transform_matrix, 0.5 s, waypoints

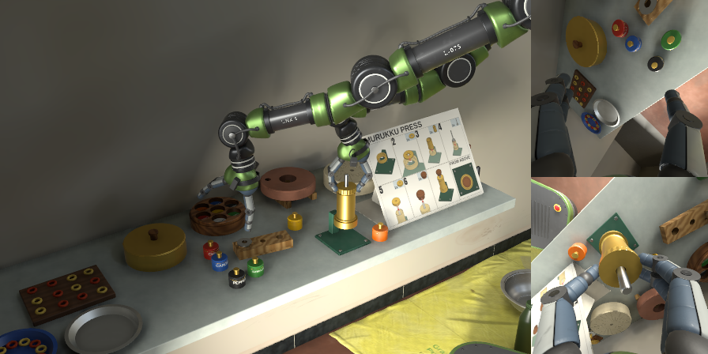R 529 152 192, 13 5 -99, 88 45 14, 49, tips 0 -33 145, 12 33 146, -12 32 146. L 732 484 240, 48 0 -88, -88 0 -48, 126, tips 0 75 145, 12 -74 147, -12 -74 147. Base. Camera -75 1693 1061, 44 -78 -45, -88 -48 -4
right matrix: -0.454 0.881 0.131 0.529 0.891 0.451 0.055 0.152 -0.011 0.142 -0.990 0.192; gripper: 0.049; thumb: 0.000 -0.033 0.145; index: 0.012 0.033 0.146; middle: -0.012 0.032 0.146
left matrix: 0.000 -0.879 0.477 0.732 -1.000 -0.001 -0.002 0.484 0.002 -0.477 -0.879 0.240; gripper: 0.126; thumb: 0.000 0.075 0.145; index: 0.012 -0.074 0.147; middle: -0.012 -0.074 0.147
base: 0.000 0.000 0.000

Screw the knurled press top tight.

right matrix: 0.685 0.721 0.104 0.530 0.728 -0.678 -0.097 0.155 0.000 0.142 -0.990 0.192; gripper: 0.034; thumb: 0.000 -0.010 0.139; index: 0.012 0.016 0.142; middle: -0.012 0.015 0.142
left matrix: 0.000 -0.879 0.477 0.732 -1.000 0.000 -0.002 0.484 0.002 -0.477 -0.879 0.240
